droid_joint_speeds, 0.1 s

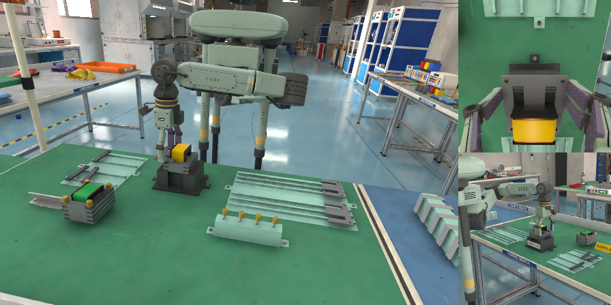R joints -45 102 77 122 73 94 11, 599 -121 102, 0 0 -100, -100 0 0, 96. Torso joints 613. Base. Camera 1325 186 466, -90 -14 -42, -18 98 6

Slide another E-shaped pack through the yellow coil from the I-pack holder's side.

[-0.23, -0.03, -0.05, 0.05, 0.00, 0.04, 0.18, 0.29, 0.000, 0.000, 0.000, 0.00]
